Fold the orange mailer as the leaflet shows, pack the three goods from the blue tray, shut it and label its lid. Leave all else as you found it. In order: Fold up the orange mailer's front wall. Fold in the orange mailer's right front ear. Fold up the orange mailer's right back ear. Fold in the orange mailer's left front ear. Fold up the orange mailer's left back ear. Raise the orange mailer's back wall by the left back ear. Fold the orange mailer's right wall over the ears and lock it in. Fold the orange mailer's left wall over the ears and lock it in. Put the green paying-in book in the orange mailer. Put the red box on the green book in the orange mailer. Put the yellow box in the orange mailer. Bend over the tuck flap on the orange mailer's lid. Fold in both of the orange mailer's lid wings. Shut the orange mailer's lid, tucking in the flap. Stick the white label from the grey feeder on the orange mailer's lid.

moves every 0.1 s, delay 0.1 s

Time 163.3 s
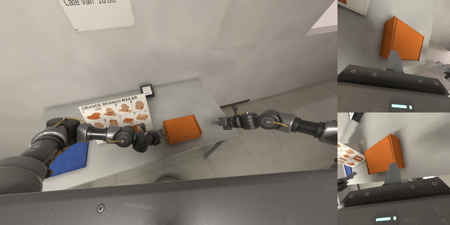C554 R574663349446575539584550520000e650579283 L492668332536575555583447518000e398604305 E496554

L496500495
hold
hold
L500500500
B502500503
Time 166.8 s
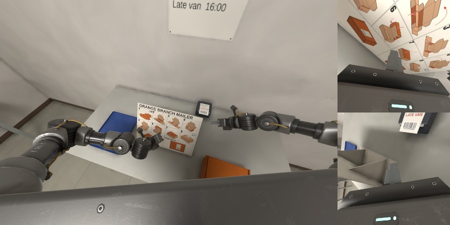C554 R576664351451575545587537533000e649580283 L489668329531575559584450520000e398605304 E496554

R507505514526484479500
R506506514527484479529
R505506514527484480500
R505505514526484480500
R505504514527484479500e493515500
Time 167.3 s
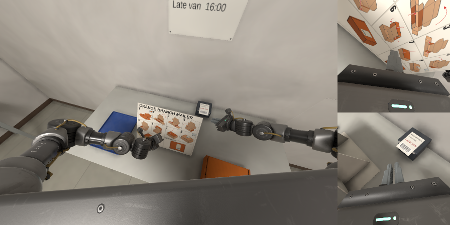C554 R579667358461565565577484562014e648586281 L489668329531575559584450520000e398605305 E496554

R505504514527484479500e492515502
R505504513526484480500
R503504513526484480500
R503504513527484480500
R503504512526485480500
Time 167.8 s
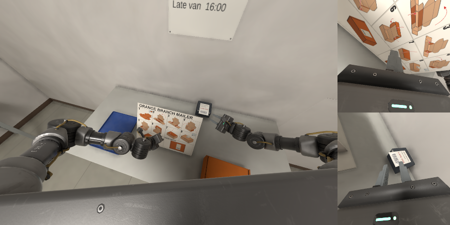C554 R581670365460546579543433560029e644594282 L489668329531575559584450520000e398605305 E496554

R503504509521488483500
R502502506516491488500
R500501503509495494500
R500500501503498498500
hold
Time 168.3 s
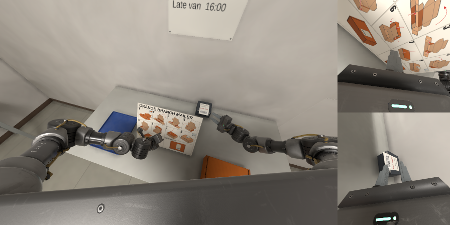C554 R582671370453529583512409539029e639601283 L489668329531575559584450520000e398605304 E496554

hold
hold
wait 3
R500499499
hold
hold
